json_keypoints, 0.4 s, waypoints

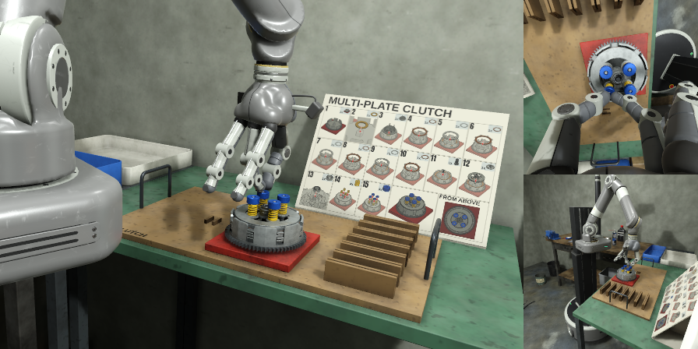R 500 63 133, 1 0 -100, -98 -22 -1, 0, tips 0 -13 176, 30 114 166, 0 10 178, -30 113 166. Camera -69 -545 360, 66 71 -25, 74 -66 7
{"arm": {"points": [498.8, 63.1, 253.3, 509.4, 65.1, 133.4, 489.9, 60.6, 133.2], "thumb": [0.0, -13.0, 175.7], "index": [30.3, 114.2, 165.9], "middle": [0.0, 9.6, 177.7], "ring": [-30.3, 112.7, 166.2]}}

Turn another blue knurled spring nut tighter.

{"arm": {"points": [501.1, 60.0, 256.4, 511.2, 69.2, 136.4, 492.0, 49.6, 136.4], "thumb": [0.0, -16.1, 175.9], "index": [30.3, 123.7, 157.9], "middle": [0.0, 14.3, 178.2], "ring": [-30.3, 124.9, 157.5]}}
